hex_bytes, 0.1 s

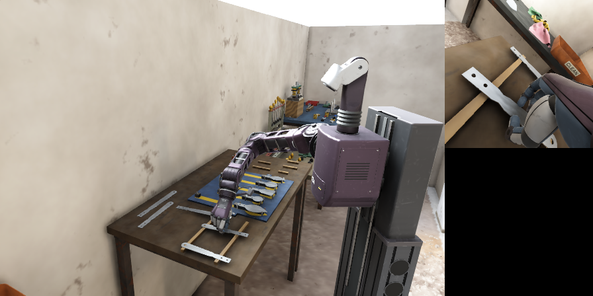R 13 631 922, -2 100 -4, -39 -5 -92, 9, tips 15 23 91, 15 53 92, 5 37 58, -8 33 52, -18 33 47. Base. Camera 1462, 0 32 95, 100 -1 0

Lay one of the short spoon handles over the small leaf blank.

8058057C8800800800FFF800800800800800800800800800800800800800800800800800800
